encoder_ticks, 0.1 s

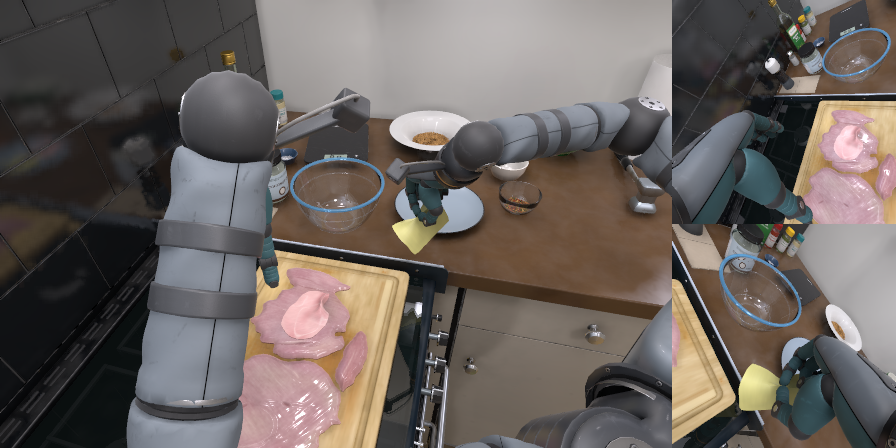R joints 100 15 -87 97 -117 97 -89, 485 4 124, 0 -1 -100, 97 -23 1, 0, tips 18 35 106, 19 51 108, 6 45 65, -10 42 57, -21 41 52. L joints 113 72 -65 103 88 -103 30, 406 317 279, 0 0 -100, -100 0 0, 96, tips 15 12 123, 21 -106 124, 4 -106 125, -13 -107 122, -28 -104 102. Torso joints 728. Camera 47 389 594, 69 -34 -64, -48 -87 -5
3189,2220,1057,3149,716,3150,1041,0,18,35,106,19,51,108,6,45,65,-10,42,57,-21,41,52,3334,2867,1311,3218,3053,881,2385,96,15,12,123,21,-106,124,4,-106,125,-13,-107,122,-28,-104,102,728

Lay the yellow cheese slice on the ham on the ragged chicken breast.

3188,2162,1065,3149,722,3119,1009,0,18,40,104,20,47,106,7,45,65,-11,42,57,-21,41,52,3334,2867,1311,3218,3053,881,2386,96,15,12,123,21,-106,124,4,-106,125,-13,-107,122,-28,-104,102,728
